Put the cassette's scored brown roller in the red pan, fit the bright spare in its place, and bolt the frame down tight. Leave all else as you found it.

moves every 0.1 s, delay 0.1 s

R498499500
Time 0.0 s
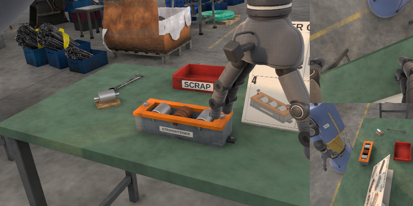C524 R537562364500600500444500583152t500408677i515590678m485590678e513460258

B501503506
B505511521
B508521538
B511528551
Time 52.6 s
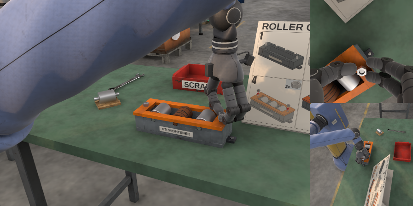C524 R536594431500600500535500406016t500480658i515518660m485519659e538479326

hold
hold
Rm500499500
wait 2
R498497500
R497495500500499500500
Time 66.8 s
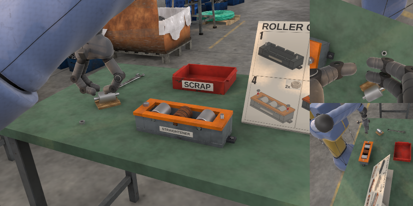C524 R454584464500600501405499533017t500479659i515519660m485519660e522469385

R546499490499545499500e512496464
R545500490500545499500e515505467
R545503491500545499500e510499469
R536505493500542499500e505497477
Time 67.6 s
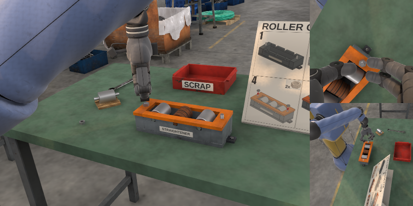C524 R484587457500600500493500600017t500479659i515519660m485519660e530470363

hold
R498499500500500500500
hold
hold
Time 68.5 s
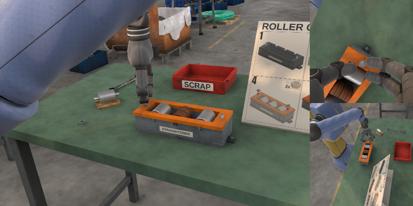C524 R484589457500600500500500600015t500481658i515518660m485518660e532472363

R499509500t500499501
R499509500
hold
hold
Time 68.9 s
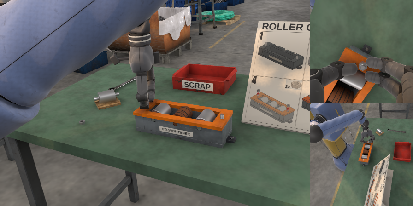C524 R485593458500600500504500600015t500481659i515518660m485518660e533475365

hold
hold
R499499500500499499500t500504500i500496500m500496500
R499499500500497499500t500505500i500495500m500495500
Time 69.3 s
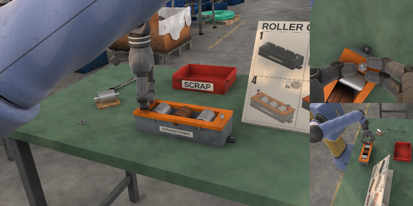C524 R485593458500600500503500600015t500481659i515518660m485518660e533475365

R498499500500496500500t500505500m500495500
R498499500500494500500t500504500i500495500m500495500e499498499
R499499500500488500500t500499500i500495500m500495500
R499499500500479500500t500498500i500495500m500495500
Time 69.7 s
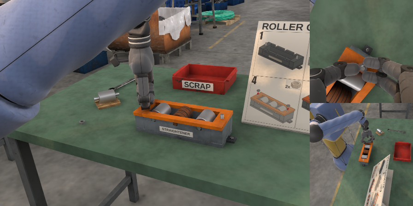C524 R485593458500600500495500600004t500486659i515513660m485512660e533474365

R500499501500467500500t500500499i500499499m500500499e499498499
R500499500500457500500t500503498i500498498m500500499
R500499500500452500500t500506498i500497498m500500499e497494499
R500499500500451500500t500506497i500496497m500497498
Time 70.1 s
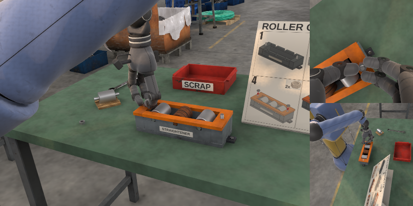C524 R485593458500600500447500585004t500485658i515513661m485510659e531472365

R499499501500451499500t500504498i500495497e496493500
R499500501500451500500t500504498i500494497
R499499501500452500500e496493500
R499499501500452500500
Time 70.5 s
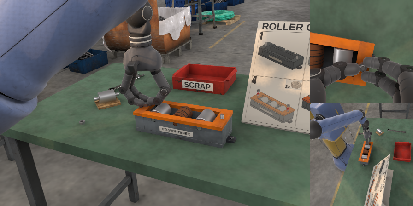C524 R485593458500600500404500529004t500486658i515513661m485510659e529469365

R499500501501452500500e495493500
R498500501501452500500
R498499501501452499500
R498500501500451499500e495493502
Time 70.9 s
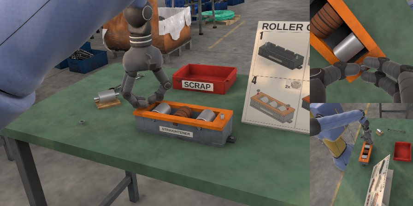C524 R485593459500600500409500460003t500486658i515513661m485510659e527465365

R498500501500451500500
R498499501500449500500e494492501
R498500500500449500500
R498500500500450500500e494492501
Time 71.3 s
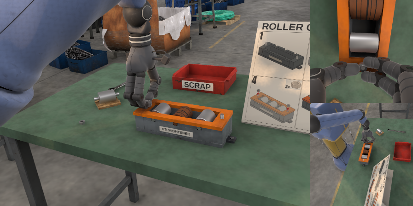C524 R485593459500600500459500409003t500486658i515513661m485510659e524462366

R498500500500449500500
R498500500501449500500e494493500
R498500500501450500500
R498500499500450500500e494493500
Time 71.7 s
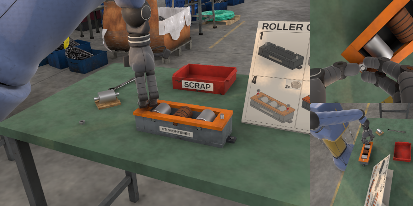C524 R484593459500600500531500405004t500486658i515513661m485510659e521458367

R498500499500449500500
R498500499500449500500e493492500
R499500499501449500500
R499500499500449500500e493492501
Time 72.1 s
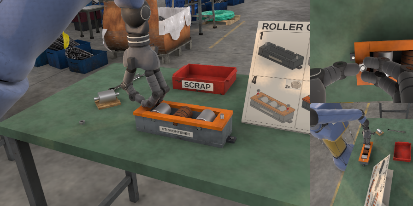C524 R484593459500600500587500451004t500485658i515513660m485510659e517454367

R499500499500450500500
R499500499500450500500e492492501
R499500499500449500500
R499500499500452500500
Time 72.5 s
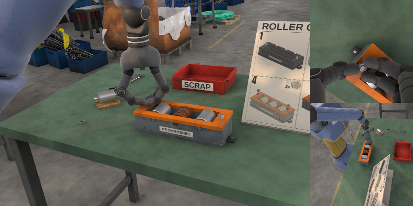C524 R484593458500600500597500523004t500485658i515513660m485510659e514450367

R499500500500468500500
R499500500500487500500t500504499i500494496m500497499
hold
hold
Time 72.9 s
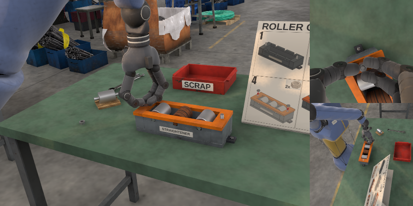C524 R484593458500600500582500558003t500485658i515513660m485510659e512448368

R499499500500500500500
hold
hold
hold
R499499500500500500500
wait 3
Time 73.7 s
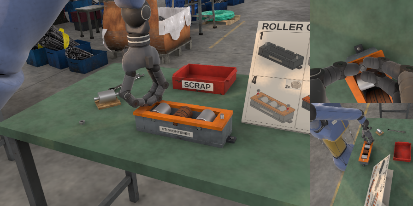C524 R484593458500600500581500558003t500485659i515512660m485510660e512448367

hold
R499500500500502500500t500502499i500497498m500499499
R499500500500504500500t500500499i500500501m500499500
R498500500500505499500t500498500i500502500m500502500
R498500500500505499500t500497500i500503500m500503500
R498500501500504500500t500496501i500505500m500505500e507507499
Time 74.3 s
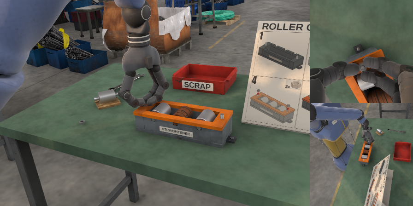C524 R484593458500600500584500554004t500485658i515513661m485510659e512448368

R499499501500506500500t500496500i500505500m500508500e513513498
R499499500500514500500m500507501e518518497
R499499500500523500500t500499500m500504501
R498499501500535500500
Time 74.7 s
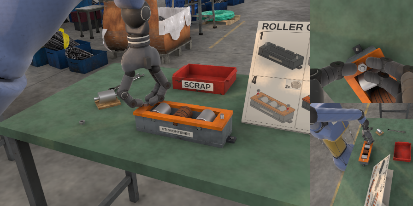C524 R484593458500600500590500544015t500480658i515518660m485517660e516452367

R497499502500544499500
R498499501500549499500e508510501
R499499501500549500500
R499499501500549500500e509510499
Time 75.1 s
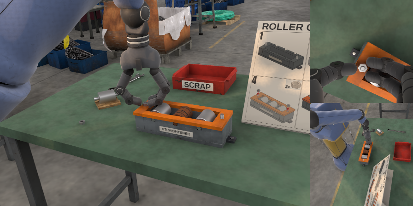C524 R484593459500600500599500485016t500480659i515519661m485518660e520457367

R500499501500550500500
R499499501500550500500e507509500
R500499500500549500500
R499499501500549500500
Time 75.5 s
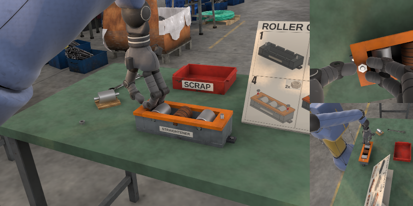C524 R484593459500600500564500423016t500480659i515519661m485518660e523460366

R499499501499549500500e507510501
R500499500499549500500
R500498500500549500500e507509499
R500499499500550500500
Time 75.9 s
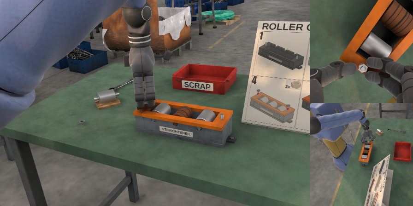C524 R485593459500600500497500400016t500480659i515519661m485518660e526464366

R500499499500549500500e507510499
R499500499499550500500
R499499499499550499500e506509500
R499499499500550499500
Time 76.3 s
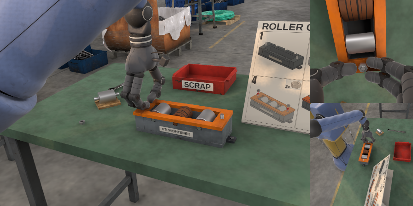C524 R485593459500600500431500428016t500480659i515519661m485518660e528468366

R499499499500549500500e506509498
R499499498500549500500
R499499499500549500500e501502499
R498499499500547500500e500499499
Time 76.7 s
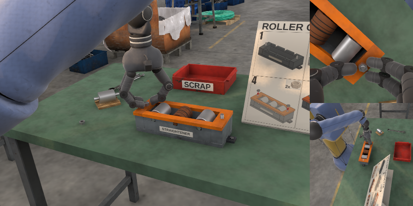C524 R485593458500600500400500492016t500480659i515519661m485518660e531471365

R498498499499546500500
R498499499499548500500e506509499
R498499499500549500500
R498498499500549500500e506508498
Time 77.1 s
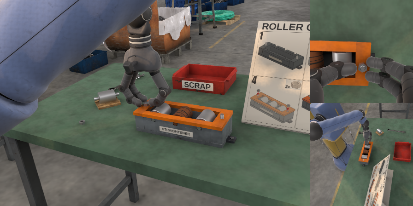C524 R485594458500600500419500558016t500480659i515519661m485518660e531472365

R497499499500550500500
R497499500500550500500e505508500
R498499500500549500500
R498498500500546500500e504508500
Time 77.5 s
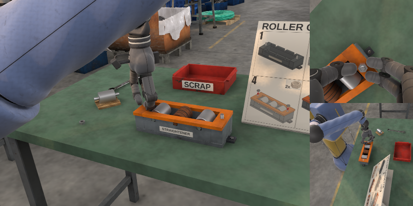C524 R485594458500600500477500597016t500480659i515519661m485518660e533475365

R498499500500530500500
hold
hold
hold
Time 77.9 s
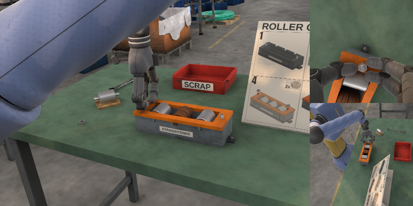C524 R484593458500600500522500598016t500480659i515519661m485518660e534477365

R499499500500498500500t500506500i500494500m500495500
R499499500500497500500
R498499500500496500500t500505500i500494500m500495500
R498499500500494500500t500499500i500494500m500495500
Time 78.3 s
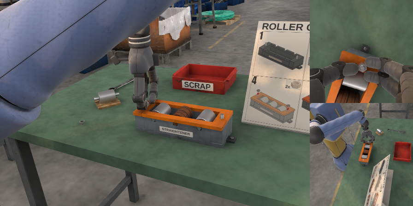C524 R484593458500600500520500598009t500484659i515515661m485515660e534477365

R499499500500488499500i500494500m500495500
R500499500500479499500i500494500m500495500e498497499
R500499500500467500500t500502499i500499498m500499499
R500499499500457500500t500504498i500498497m500499498e498496498
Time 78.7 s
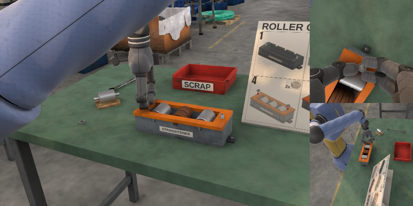C524 R484593458500600500501500600005t500483659i515510662m485510661e533476365

R500499499500452500500t500506497i500497496m500498497
R500498500500452500500t500504498m500498498e496493499
R500498501500452500500t500504498i500494497m500496498
R499498501500451500500e496494500
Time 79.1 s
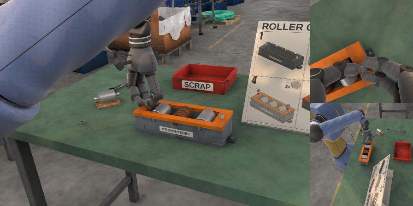C524 R485593458500600500440500580004t500485658i515512661m485511660e532473365

R499499501500451500500t500503499
R499499501500453499500e496493501
R499499501501453499500
R499499501501451500500e496493499
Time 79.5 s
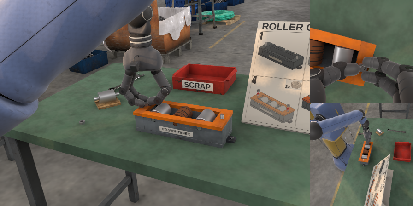C524 R485593458500600500402500522003t500485658i515512661m485511660e530470365

R499499501500451500500
R499499501500450500500e495493501
R499499501500450500500
R498499501500449500500e495493501
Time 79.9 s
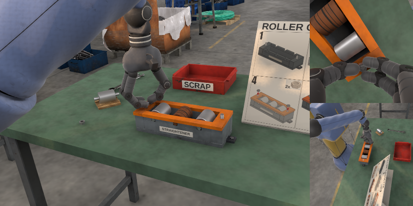C524 R485593459500600500412500452003t500485658i515512661m485511660e528467366

R498499501500450500500
R498499501501450500500e494492500
R498499500501450500500
R498499500501450500500
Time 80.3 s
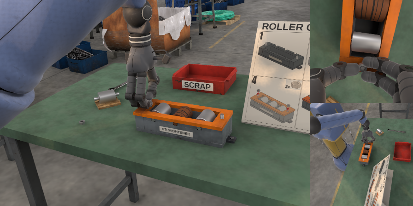C524 R485593459500600500467500405003t500485658i515512661m485511660e525463366

R498499500500450500500e494493501
R498499500500450499500
R498499500501450499500e493491501
R498499500501449500500
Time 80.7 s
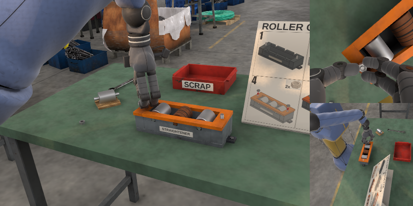C524 R484593459500600500539500408003t500485658i515511661m485511660e522459367

R498499500500450500500e495493499
R498499499500450500500
R498499500500450500500e493492500
R499499499500449500500
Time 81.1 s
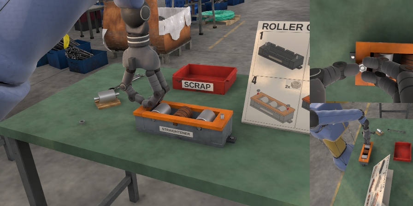C524 R484593459500600500591500458003t500485658i515511661m485510660e519455367

R499499499500450500500e492491500
R499499499500450500500
R499499499500451500500
R499498500500466500500
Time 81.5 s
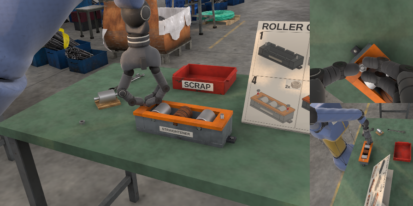C524 R484593458500600500595500531003t500485658i515511661m485510660e515451367

hold
R498499500500498500500
hold
Rm500497499
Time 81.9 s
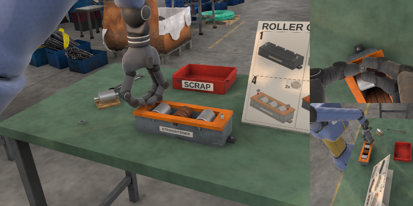C524 R484593458500600500582500558003t500485658i515511661m485510660e514450367

R498499500500501500500t500501500i500498499m500499500
R498499500500503500500t500499500i500501500m500501500
R498499500500504500500t500498500i500502500m500502500
R499499500500504500500t500496500i500504500m500503500e500500501
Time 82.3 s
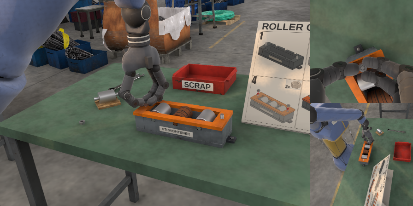C524 R484593458500600500583500555004t500484658i515512661m485511660e514450367

R499499500500504499500t500495500i500505500m500504500
R498499500500505499500t500497500i500506500m500507500
R498499500500512500500i500504499m500505500
R499499501500521500500e513514498
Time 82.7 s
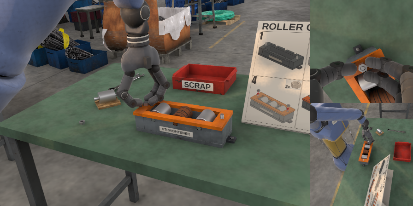C524 R484593458500600500587500549014t500480658i515517661m485517660e514450367

R499499501500531500500e522524498
R499499501500540500500
R499499501500544500500
R498499501500547500500e508511501
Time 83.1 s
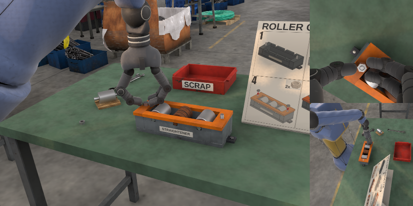C524 R484593458500600500600500502016t500480658i515519660m485518660e520456366

R498499501500549500500
R498499501500551500500
R500499501499551500500e507510501
R500499501499550500500
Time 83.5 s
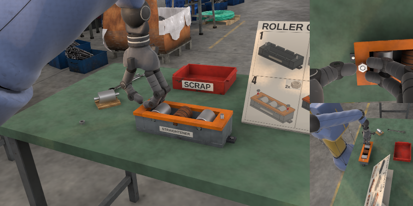C524 R484593459500600500576500435016t500480658i515519660m485518660e524461366

R499499501500551500500e506509500
R499499500500550499500
R500498500500550500500
R500499500500550500500e508511499
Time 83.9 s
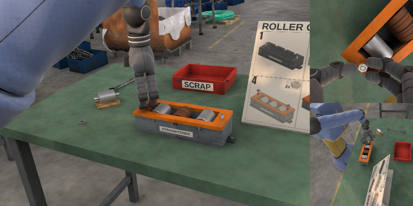C524 R484593459500600500513500401016t500480658i515519660m485518660e526464366

R500500500499551500500
R499499500499551500500e506509501
R500499499500550500500
R500498499500549499500e506509498
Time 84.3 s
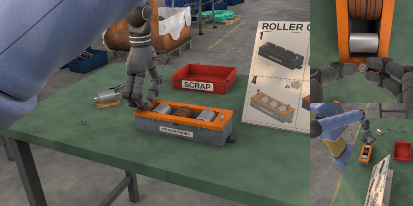C524 R485593459500600500441500419016t500480658i515519660m485518660e528468366

R499499498499548500500
R499499499499547500500e504506500
R499499499500546500500e500499499
R498498499500547499500
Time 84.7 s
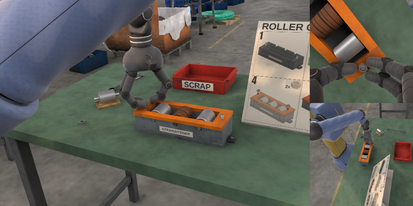C524 R485593459500600500403500476016t500480658i515519660m485518660e531471365

R498499498500548500500e504506498
R499500499500548500500
R499499499500548500500
R498499499500549500500e505509499
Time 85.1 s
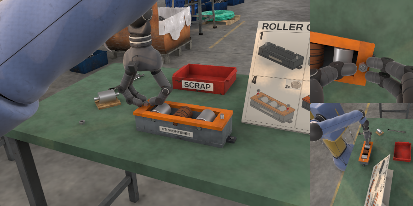C524 R485593458500600500410500544016t500480658i515519660m485518660e531472365

R497499499500549500500
R497498500500547500500e504508500
R498499500499548500500
R498499500499548500500e505508500
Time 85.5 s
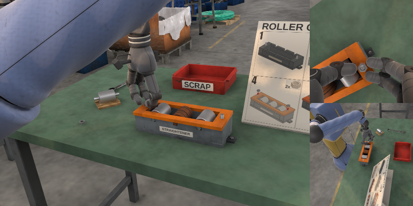C524 R485593458500600500461500592016t500480658i515519660m485518660e533475365

R497499499500543500500
R498499499500524500500
R499499500500508500500
hold
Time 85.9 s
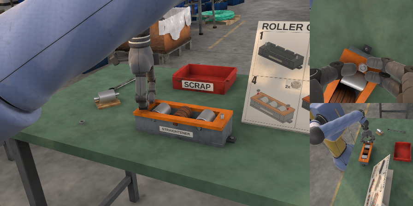C524 R485593458500600500509500600016t500480658i515519660m485518660e534478365

hold
R498498500500498500500t500506500i500495500m500495500
R498498500500497500500
R499499500500496500500t500505500i500495500m500495500
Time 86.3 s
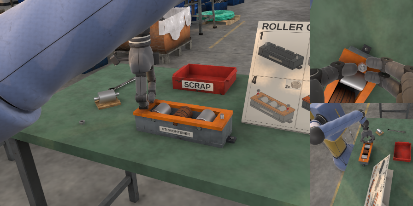C524 R484593458500600500507500600011t500483658i515516660m485516660e534478365

R499499500500494500500t500499500i500495500m500495500
R499499500500487499500t500498500i500495500m500495500e499497500
R499499500500479499500i500495500m500495500
R499499500500467500500i500499500m500499500
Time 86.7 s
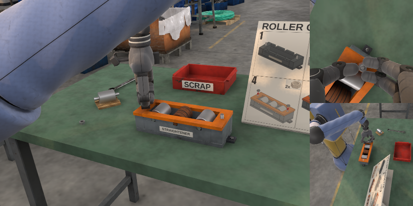C524 R485593458500600500493500600005t500483658i515511661m485510660e534477365

R500499499500457500500t500502499i500499499m500499499e499496497
R500499499500452500500t500504498i500497498m500499498
R500499500500451500500t500505498i500495497m500497498e497494499
R500500501500451500500i500495497
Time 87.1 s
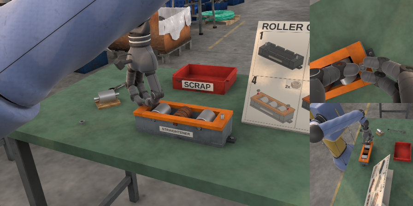C524 R485593458500600500436500577004t500485657i515512661m485510660e533475365

R500499501500451500500t500504499e496494499
R500499501500451500500i500494497
R499500501501451500500i500494497m500496498e496493499
R499500501501451500500
